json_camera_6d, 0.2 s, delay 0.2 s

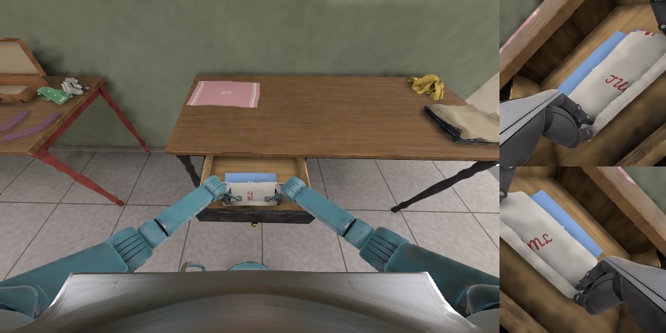R 132 162 764, 0 78 63, 1 -63 78, 0, tips 16 42 123, 22 53 126, 5 45 120. L -105 159 766, -1 78 63, -2 63 -78, 0, tips 14 -39 124, 25 -50 125, 4 -52 124. Base. Head 0 55. Camera 1399, 0 -57 -82
{"right": {"position": [0.132, 0.162, 0.764], "rotation": [-1.000, -0.007, 0.006, 0.009, -0.631, 0.776], "gripper": 0.000, "thumb": [0.016, 0.042, 0.123], "index": [0.022, 0.053, 0.126], "middle": [0.005, 0.045, 0.120]}, "left": {"position": [-0.105, 0.159, 0.766], "rotation": [1.000, 0.017, -0.008, -0.017, 0.631, -0.776], "gripper": 0.000, "thumb": [0.014, -0.039, 0.124], "index": [0.025, -0.050, 0.125], "middle": [0.004, -0.052, 0.124]}, "base": [0.000, 0.000, 0.000], "head": [-0.001, 0.960]}

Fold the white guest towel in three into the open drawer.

{"right": {"position": [0.131, 0.164, 0.755], "rotation": [-1.000, -0.008, 0.008, 0.011, -0.574, 0.819], "gripper": 0.041, "thumb": [0.015, 0.021, 0.124], "index": [0.020, 0.078, 0.124], "middle": [0.003, 0.077, 0.125]}, "left": {"position": [-0.105, 0.162, 0.758], "rotation": [1.000, 0.017, -0.010, -0.018, 0.569, -0.822], "gripper": 0.036, "thumb": [0.015, -0.022, 0.125], "index": [0.021, -0.072, 0.126], "middle": [0.004, -0.072, 0.126]}, "base": [0.000, 0.000, 0.000], "head": [-0.001, 0.959]}
